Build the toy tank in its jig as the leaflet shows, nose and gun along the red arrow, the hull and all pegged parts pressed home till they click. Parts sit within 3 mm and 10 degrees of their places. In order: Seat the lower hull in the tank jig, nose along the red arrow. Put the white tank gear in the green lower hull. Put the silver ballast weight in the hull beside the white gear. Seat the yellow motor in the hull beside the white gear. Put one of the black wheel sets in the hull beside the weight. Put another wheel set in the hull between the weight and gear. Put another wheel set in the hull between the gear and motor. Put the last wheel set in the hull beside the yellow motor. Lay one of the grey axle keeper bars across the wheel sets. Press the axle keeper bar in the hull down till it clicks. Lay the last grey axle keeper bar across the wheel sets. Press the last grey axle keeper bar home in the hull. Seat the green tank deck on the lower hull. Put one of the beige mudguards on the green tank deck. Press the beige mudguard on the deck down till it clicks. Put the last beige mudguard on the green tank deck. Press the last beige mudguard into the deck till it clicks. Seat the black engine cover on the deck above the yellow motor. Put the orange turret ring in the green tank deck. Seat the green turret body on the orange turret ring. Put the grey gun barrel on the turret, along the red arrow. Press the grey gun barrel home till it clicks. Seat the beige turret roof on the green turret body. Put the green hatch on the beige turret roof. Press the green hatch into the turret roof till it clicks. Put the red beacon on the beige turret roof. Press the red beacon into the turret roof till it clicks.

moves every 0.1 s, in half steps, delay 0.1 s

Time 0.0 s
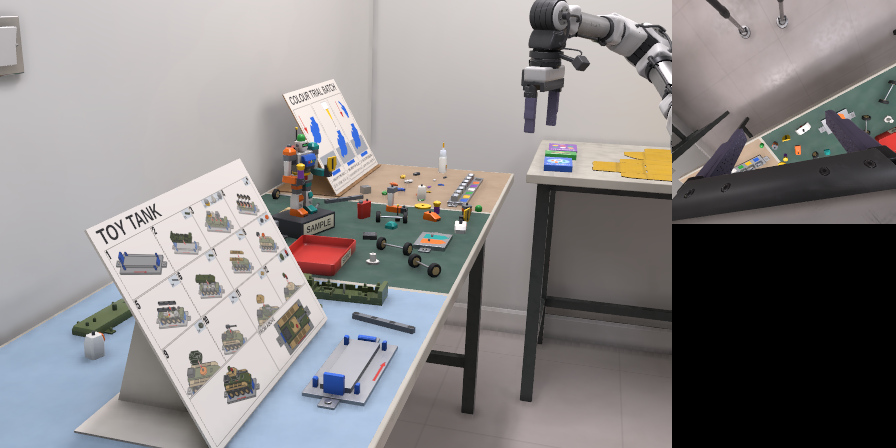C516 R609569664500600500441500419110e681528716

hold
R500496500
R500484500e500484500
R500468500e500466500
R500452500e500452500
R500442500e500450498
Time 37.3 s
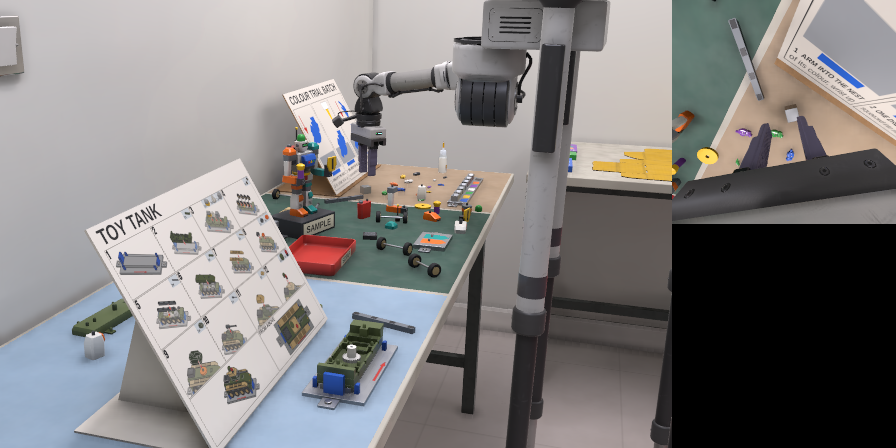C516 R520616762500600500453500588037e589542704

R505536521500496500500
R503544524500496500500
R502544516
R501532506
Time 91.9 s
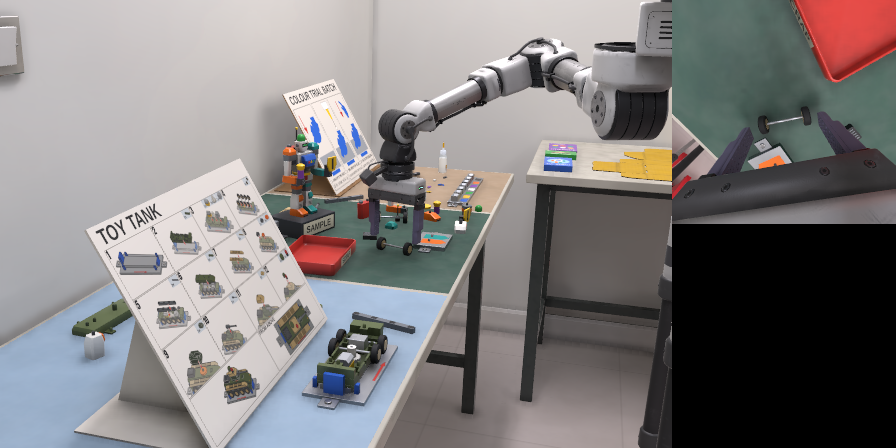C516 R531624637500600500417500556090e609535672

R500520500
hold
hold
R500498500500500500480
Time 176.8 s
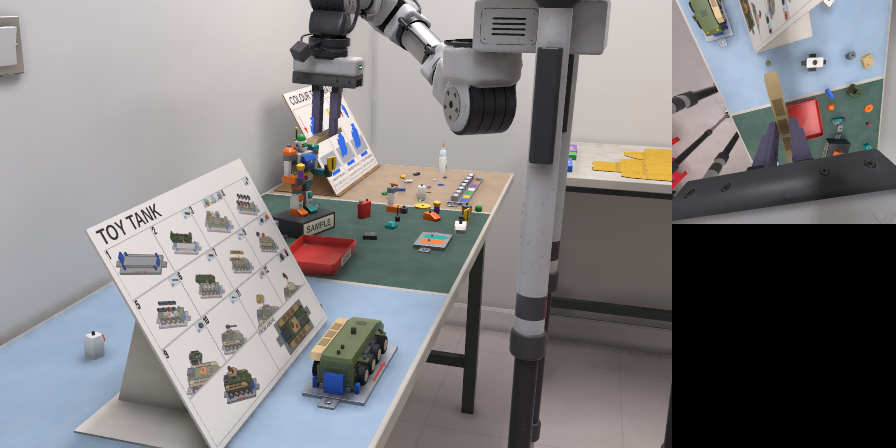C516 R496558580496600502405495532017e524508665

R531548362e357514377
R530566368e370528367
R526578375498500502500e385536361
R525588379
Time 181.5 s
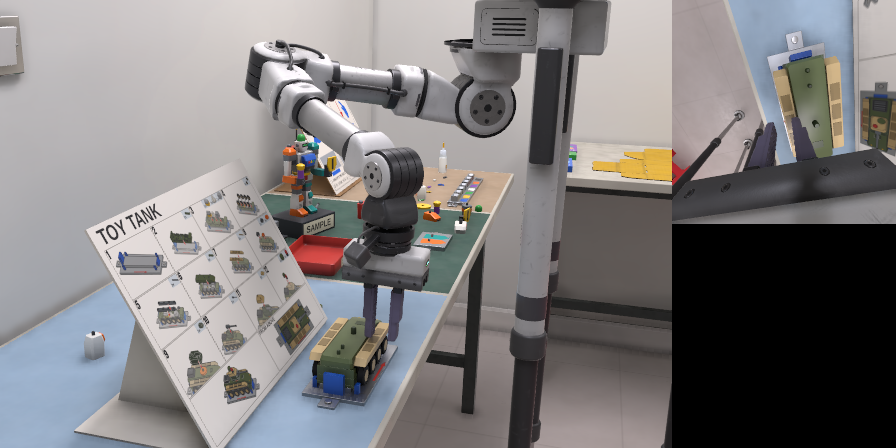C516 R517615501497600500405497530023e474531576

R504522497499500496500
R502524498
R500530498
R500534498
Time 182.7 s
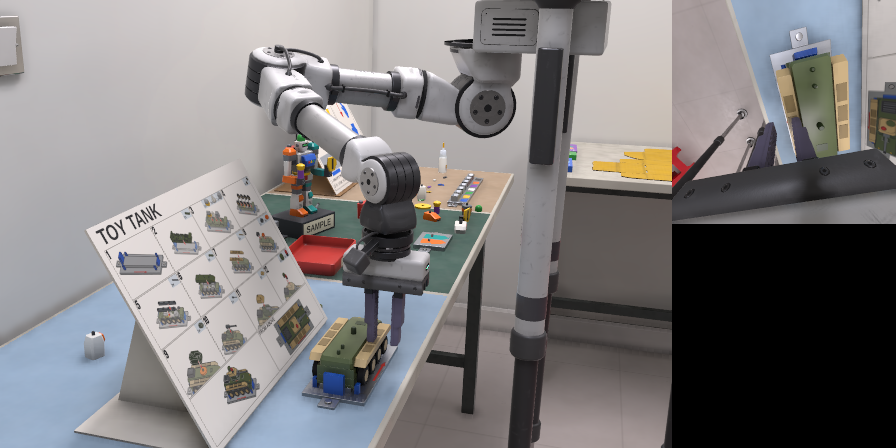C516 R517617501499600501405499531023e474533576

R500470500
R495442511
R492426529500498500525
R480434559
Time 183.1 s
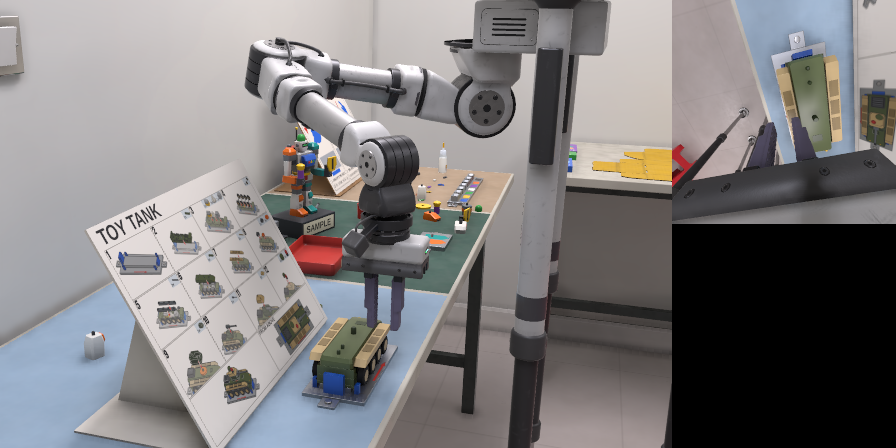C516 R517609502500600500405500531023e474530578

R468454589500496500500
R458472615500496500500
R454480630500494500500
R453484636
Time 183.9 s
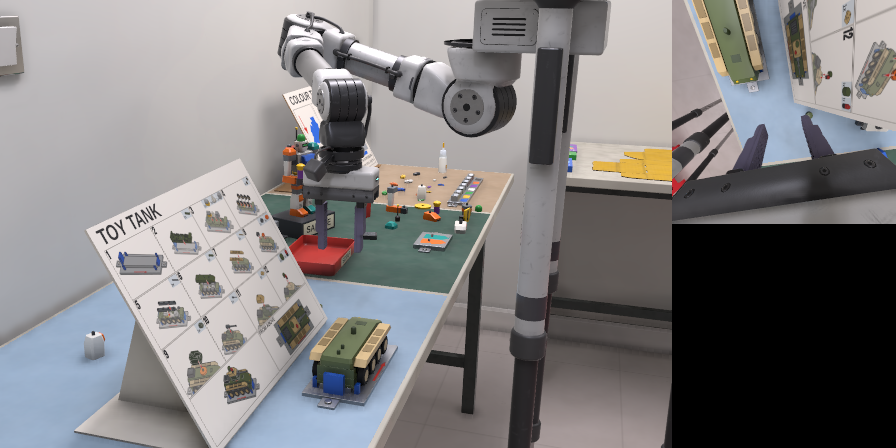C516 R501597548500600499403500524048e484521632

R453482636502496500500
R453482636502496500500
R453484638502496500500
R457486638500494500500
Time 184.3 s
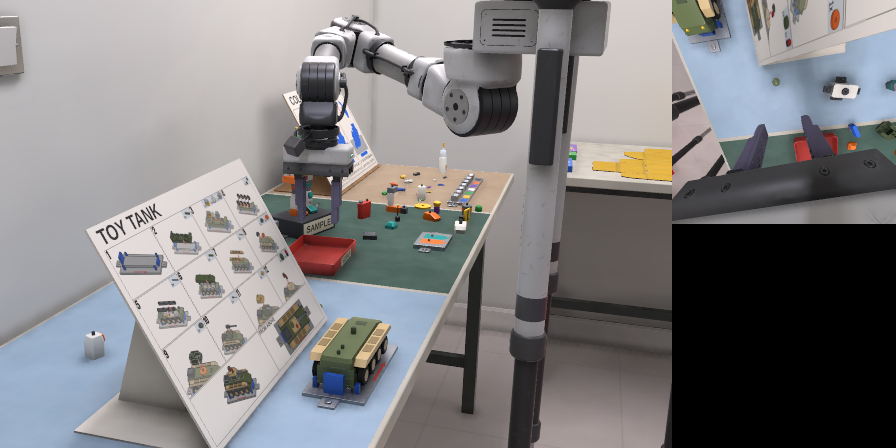C516 R491593574500600500402500521048e506523660

R468488640500494500500
R486496641502494500500
R506506643502494500500
R530520637502494500500
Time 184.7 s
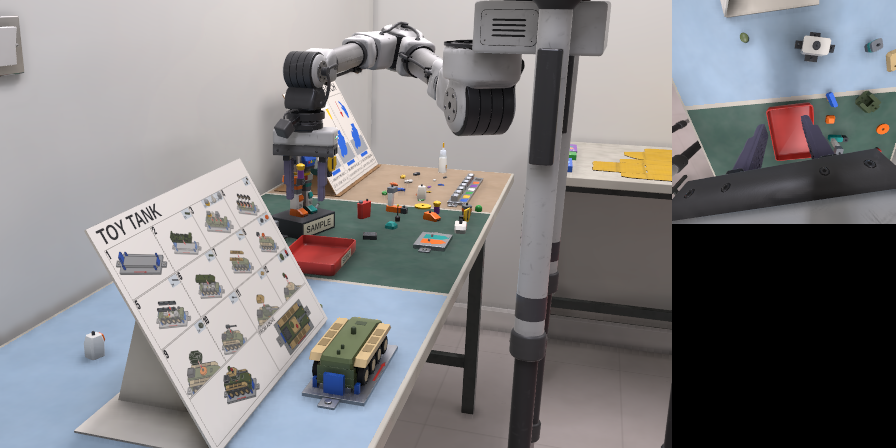C516 R486591602500600500401500517048e533527676

R547528633
R562534624502496500500
R572538619502494500500
R576538618502494500500
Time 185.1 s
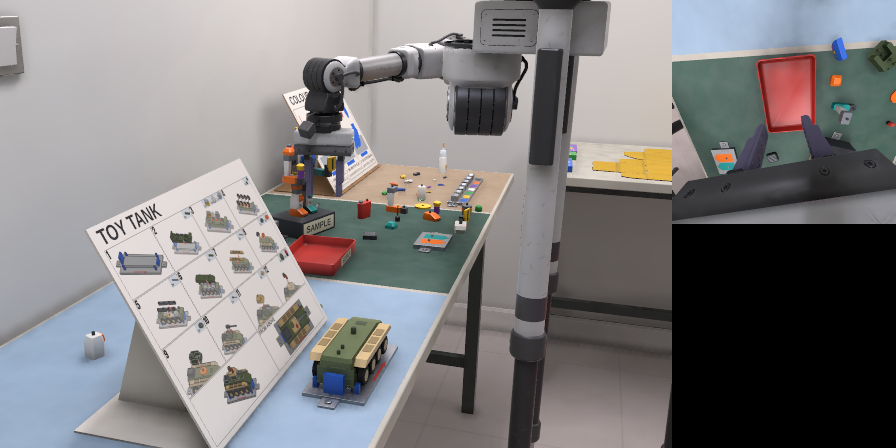C516 R496597628500600500401500514048e565533682

R576538618500494500500
R575538616
R573538611500496500500
R562540594502496498500
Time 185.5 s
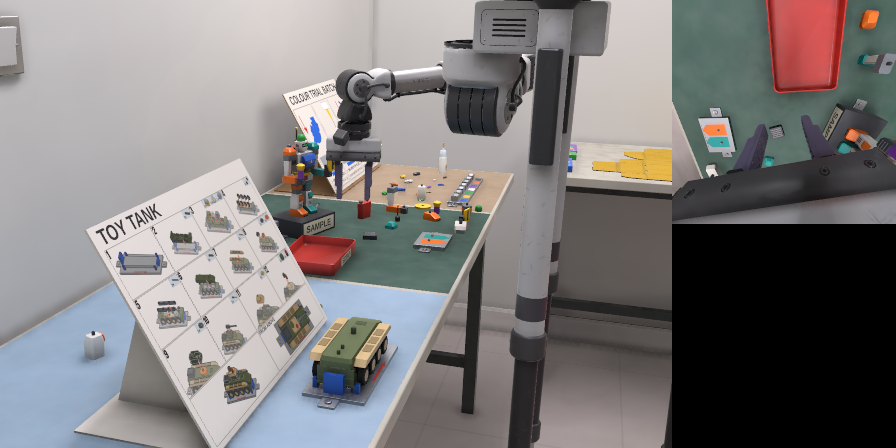C516 R509604648500600499401500511048e595538676

R547542574502496498500
R529544544
R516542524
R505530507
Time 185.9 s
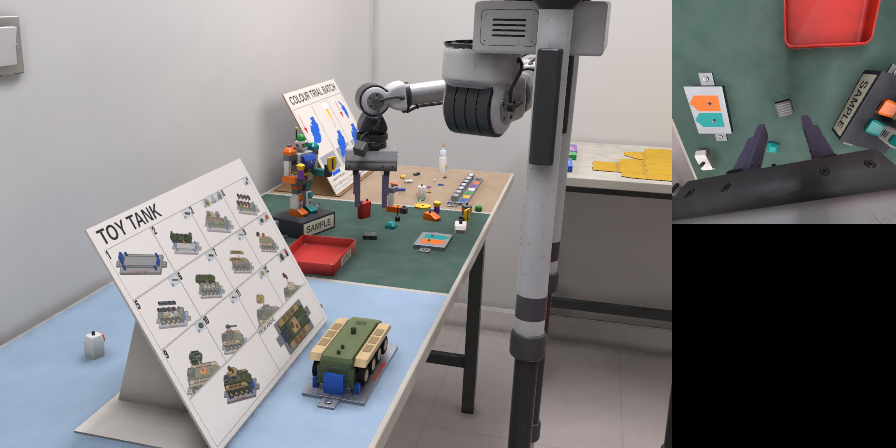C516 R519613664500600499400500508048e608542670

R500518502
R498508500
R500504500
hold
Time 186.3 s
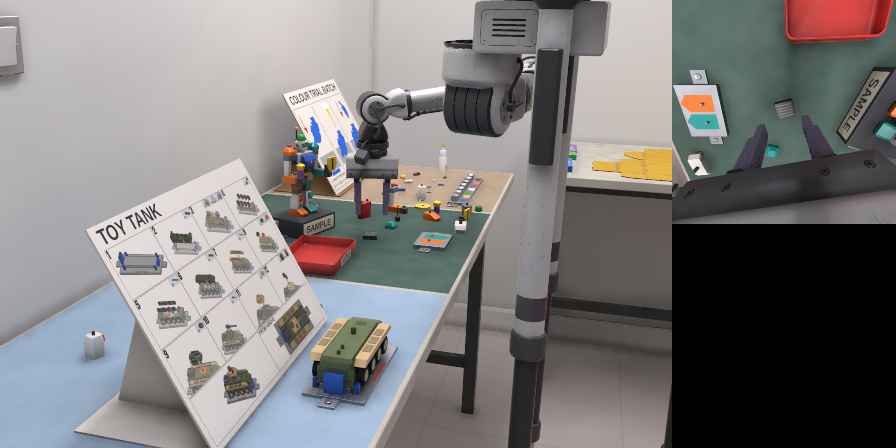C516 R519617664500600500400500508048e609544669

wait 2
R498512498500498500500
R497526496
R497546496500496500500
R495558497500496500500e492538503
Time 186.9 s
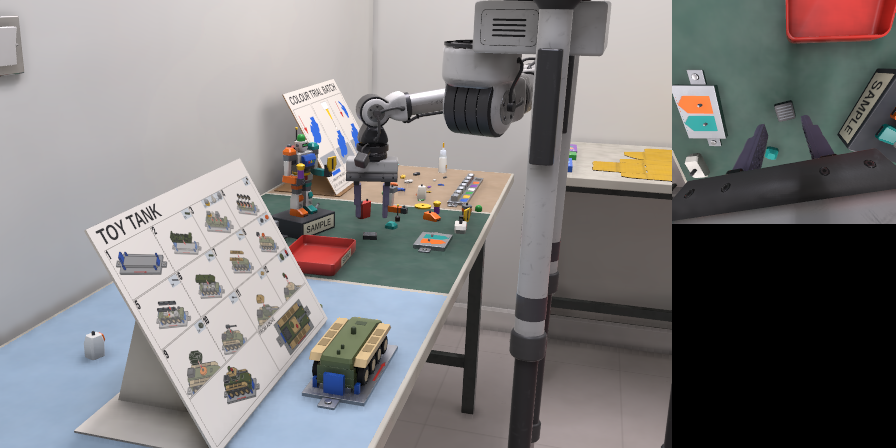C516 R519619664500600500400500507048e608545670

R497552496
R498538498
R500520500
hold
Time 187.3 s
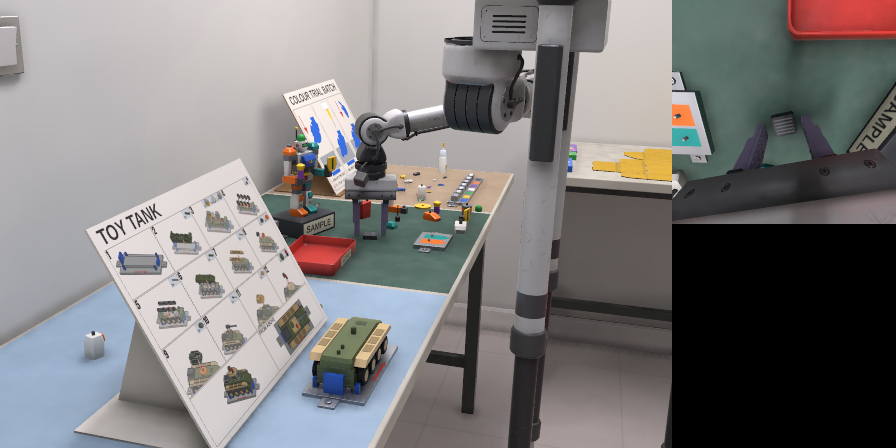C516 R518629663500600500400500505048e607551670

hold
R500500500500500500476
hold
hold
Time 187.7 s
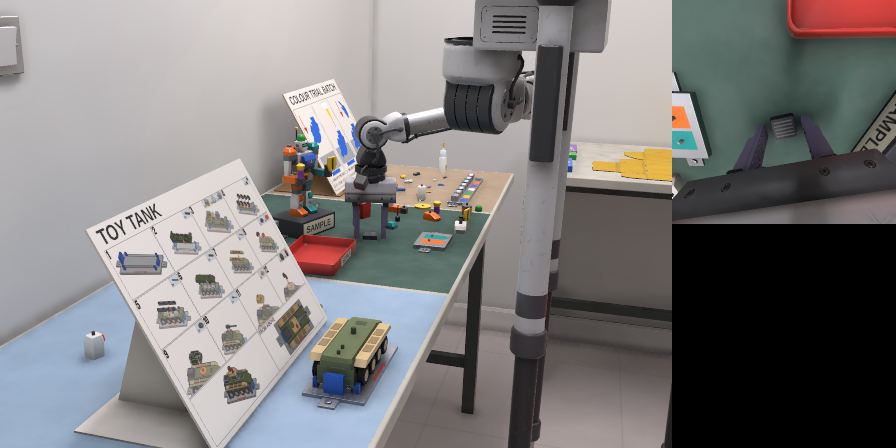C516 R518630663500600500400500505045e607551670

hold
hold
hold
hold
R500500500500500500490
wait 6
R500482500
R500462500
R498428498
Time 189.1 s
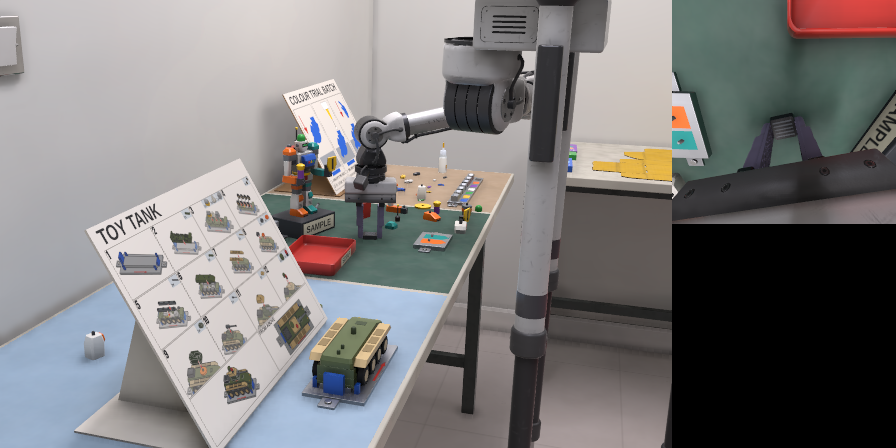C516 R518629663500600500400500505031e607551670

R489406492
R469396478
R442402462500502500500e441458529
R415416446500504502500e409468539
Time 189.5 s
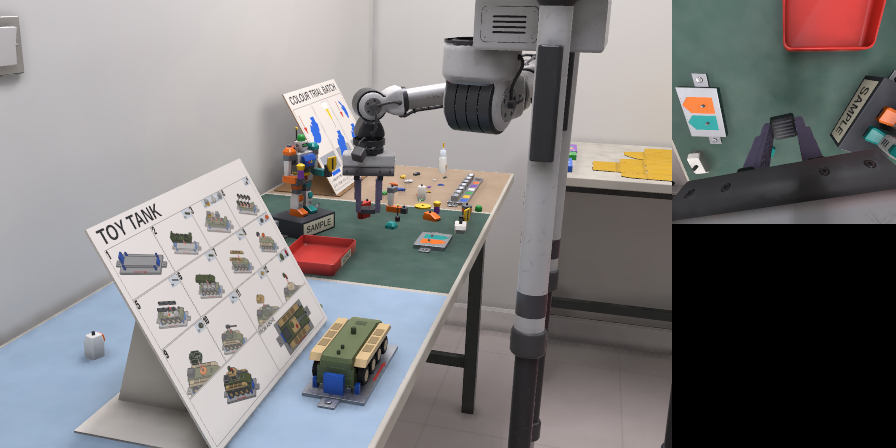C516 R516612662500600500400500506031e605541671

R399430432e381472543
R394440420498504500500
R400448411498506500500
R416460397500506500500
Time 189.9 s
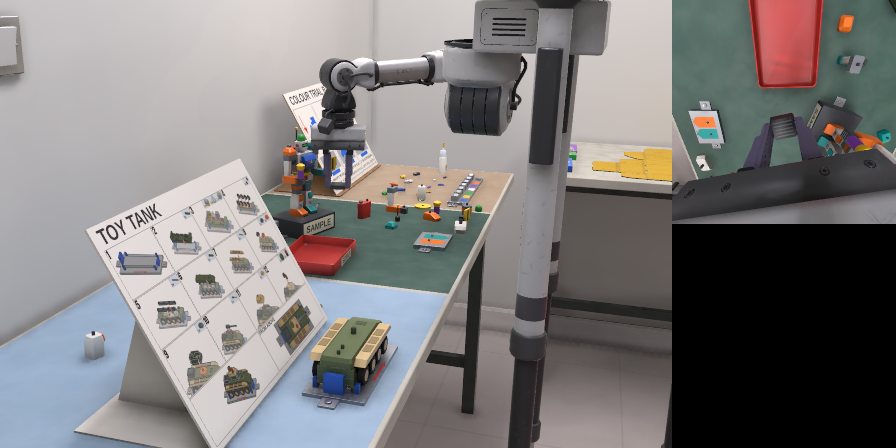C516 R498597649500600500400500508031e583535679

R438472380500506502500
R464488366500506502500
R488502360498506500500
R506514360498506500500
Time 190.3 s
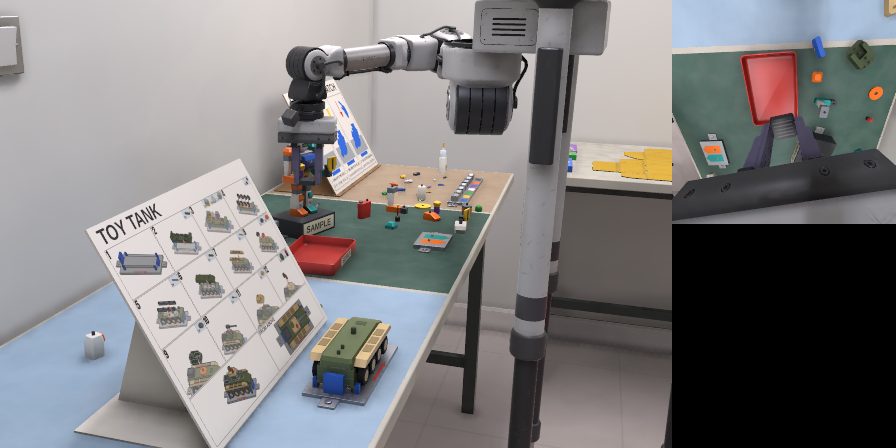C516 R485591627500600501401500513031e557529681

R514518359498506500500
R518520360e374496464
R518520358498506500500e361498447
R518520358498506500500e357494432
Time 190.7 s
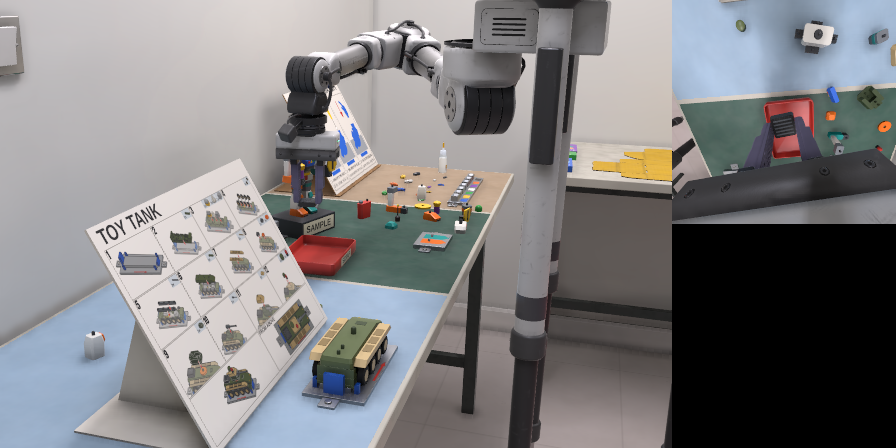C516 R487594599500600501401500516030e534526676

R516518358500506500500e352492412
R516518360500506500500e358498395
R518518358498506500500
R518520358498506500500
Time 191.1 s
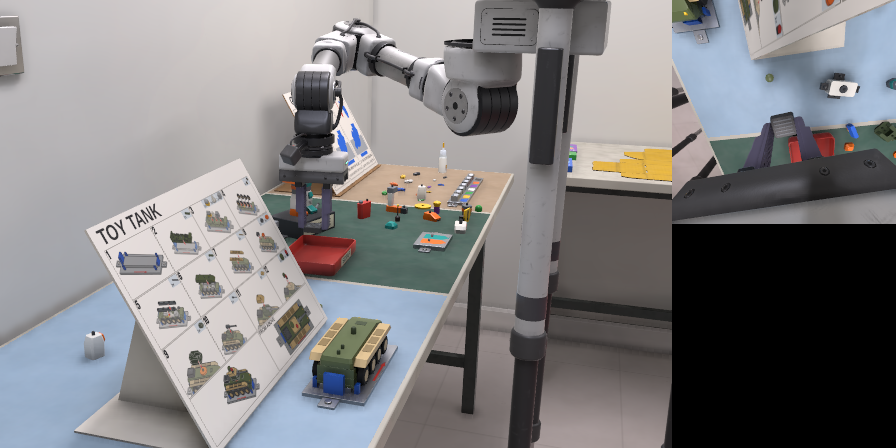C516 R491598571500600501402500520030e504525659

R518518358
R518518358498504500500
R520518358498506500500
R518518360498506500500
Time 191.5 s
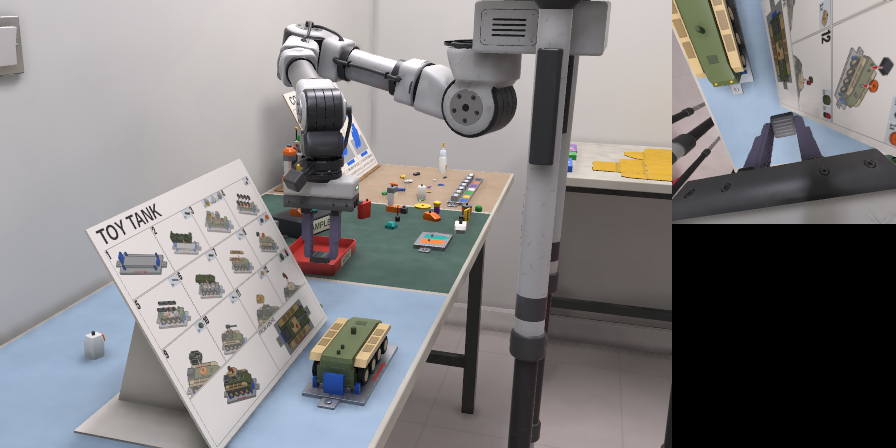C516 R495602543500600501403500523030e482526631

R518518360498506500500e457526353
R518516362498506500500
R517516366
R515514383500504500500
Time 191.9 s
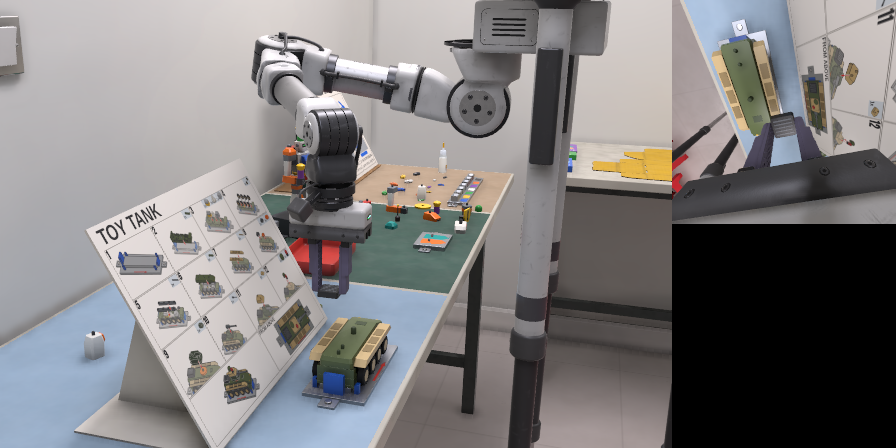C516 R499605515500600500404500528030e473530601

R512512403
R508514432498502500500
R503516453498502500500
R501514476
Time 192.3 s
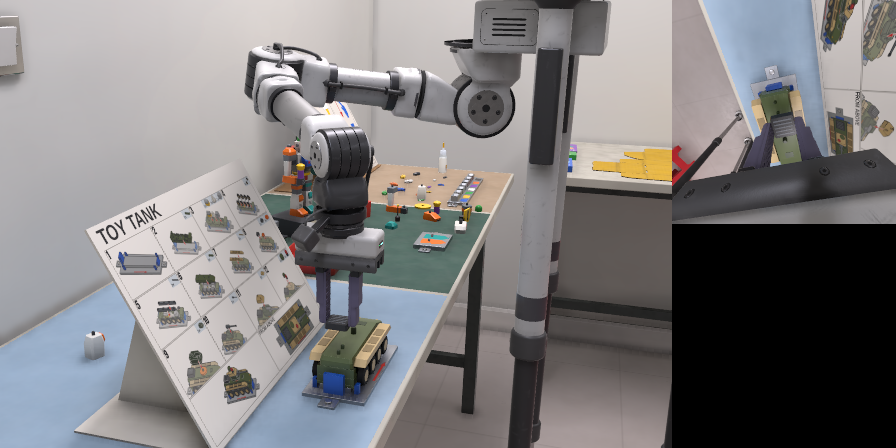C516 R502608495500600501404500530030e473533580

R501512490
R500508498
hold
hold
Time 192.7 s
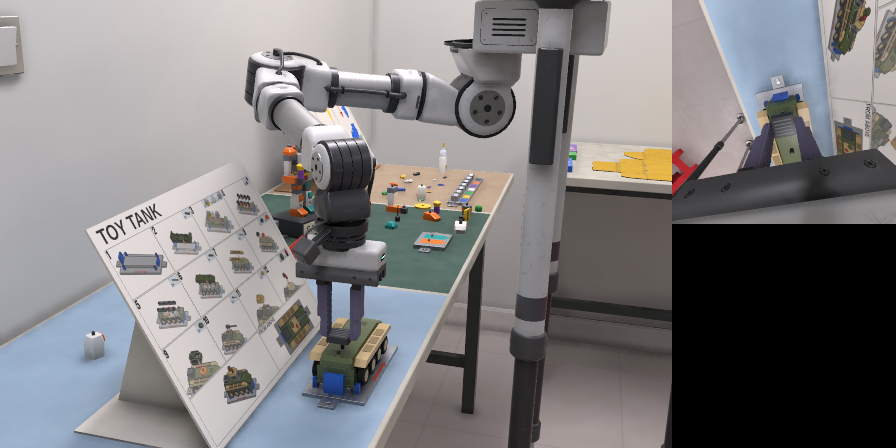C516 R502611492500600500405500530030e473534576

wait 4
R500506502
R501514504
R501516504
R502514502
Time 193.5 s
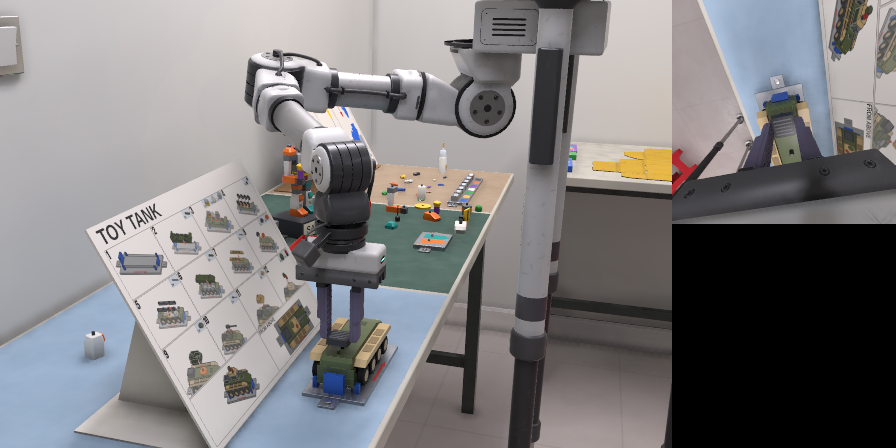C516 R502612492500600500405500530030e473535577

R502510500
R500508500
R500510500
R500514500
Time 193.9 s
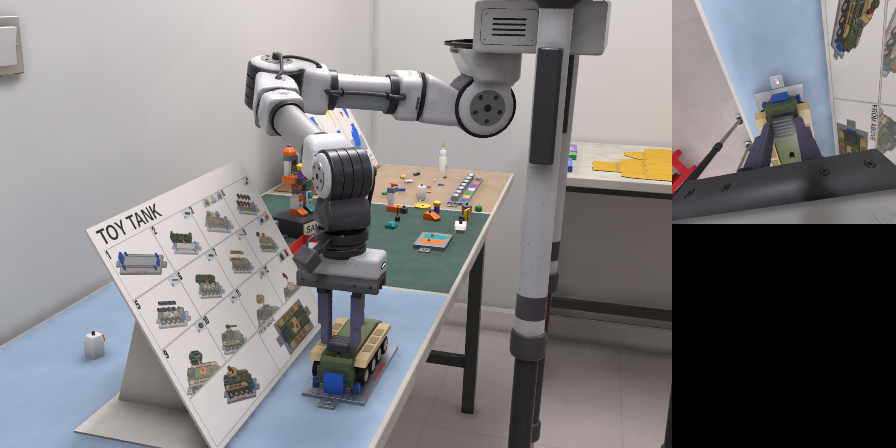C516 R502614493500600500405500530030e473536577

hold
hold
R500506500
R500500500
R500494500
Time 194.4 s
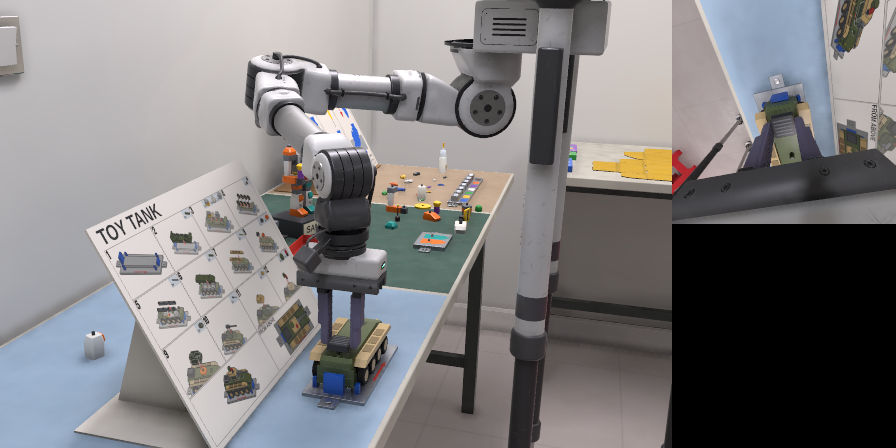C516 R502614493500600500405500530030e473536577

R500492498
R500492498
hold
hold
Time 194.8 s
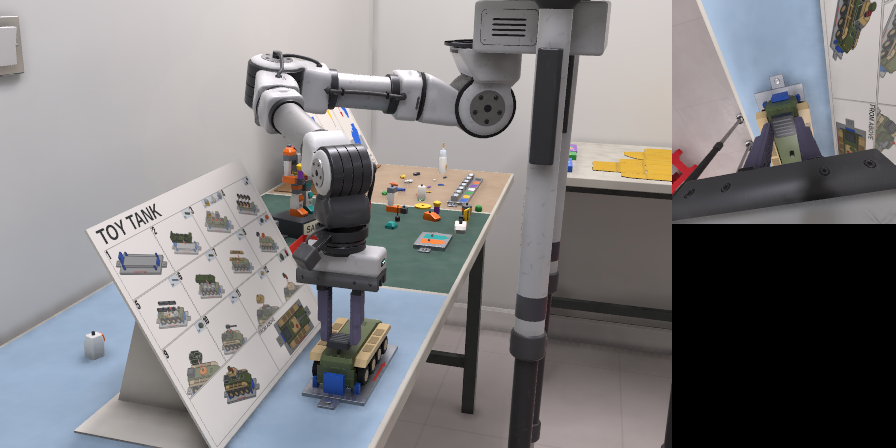C516 R502613492500600500405500530030e473535577

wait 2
R500498500
hold
R500502500
R500508500
R500510500
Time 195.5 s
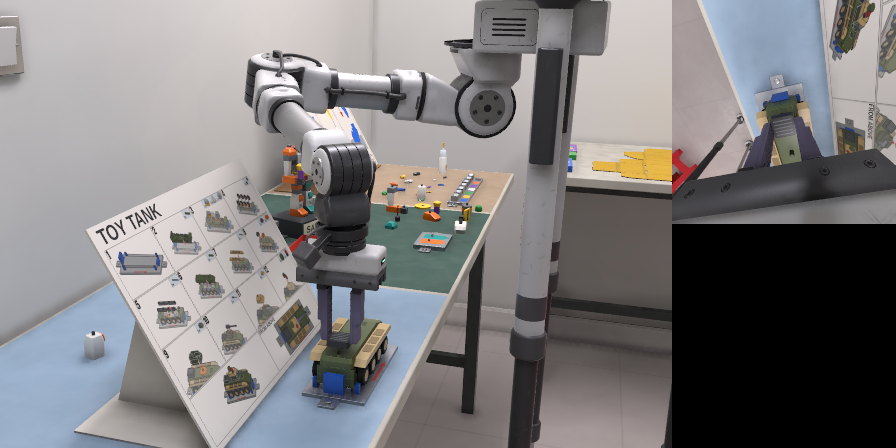C516 R502612492500600500405500530030e473535577

R500508500
R500508500
R500510500
hold
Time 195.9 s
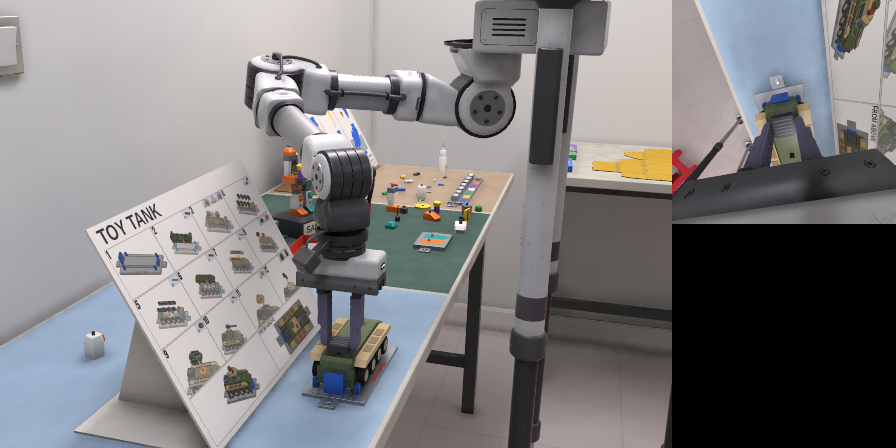C516 R502614492500600500405500530030e473536576

hold
hold
R500506500
R498512500
R498518500
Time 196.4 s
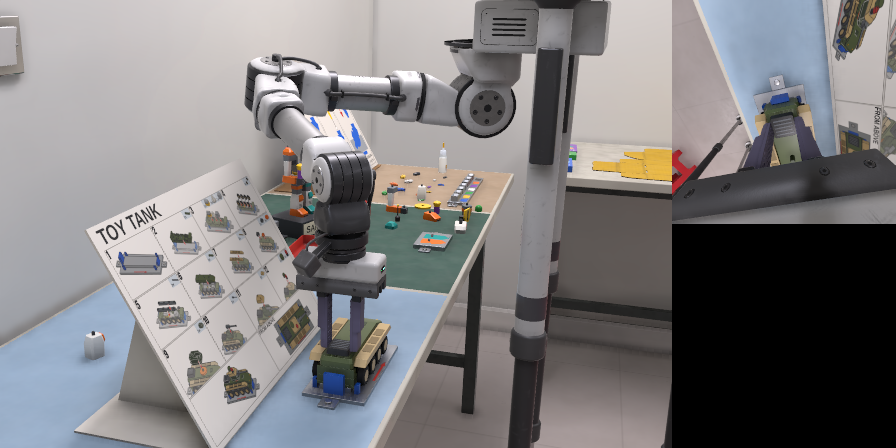C516 R502615492500600500405500530030e473537576

R498522502
hold
R498520502
R498510502
R498500502
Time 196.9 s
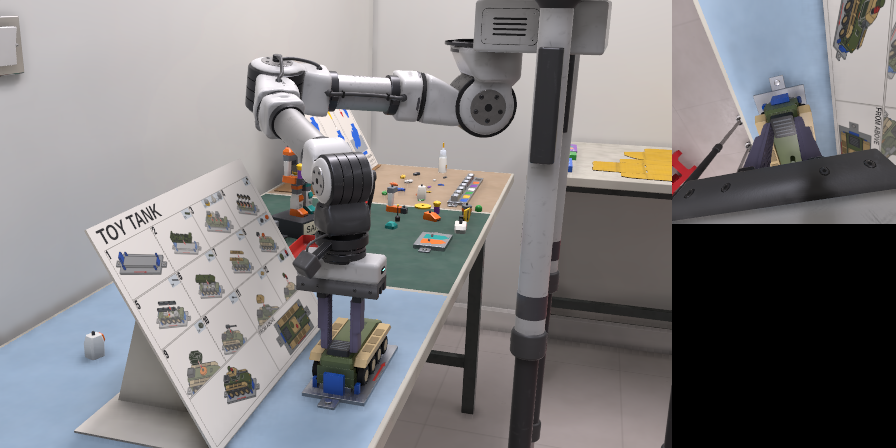C516 R502615492500600500405500530030e473537576

R498496502
hold
R498494500
hold
hold
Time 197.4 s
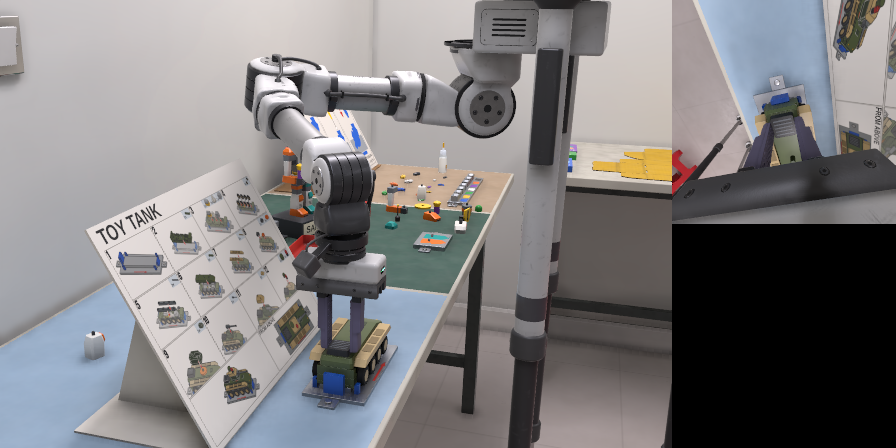C516 R502615492500600500405500530030e473537576

R498494500500500500510
R498494502500500500509
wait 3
R500498500
R500492498
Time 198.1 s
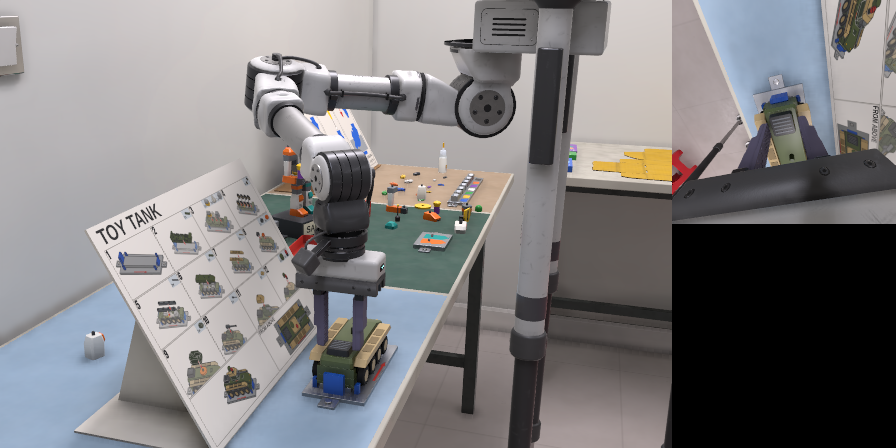C516 R502614493500600500405500530039e473536577

R500476500
R500456512500500500511
R498440531
R493438562
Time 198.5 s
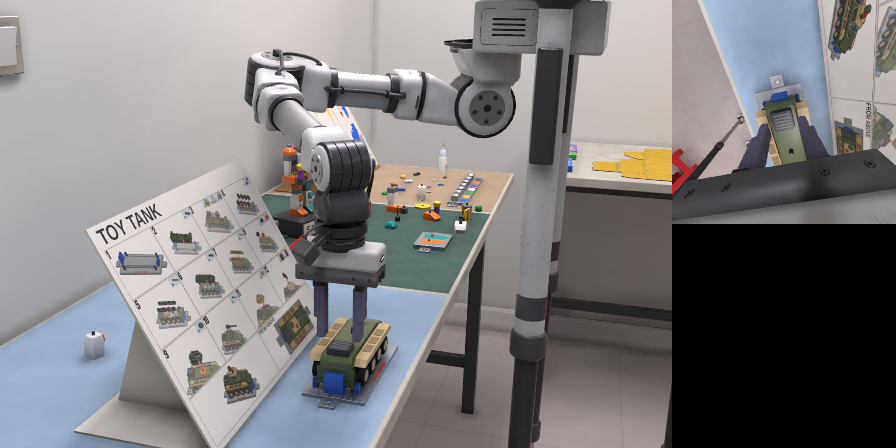C516 R502610493500600500405500530039e473534578

R489452594
R487466619
R485474634
R484476638
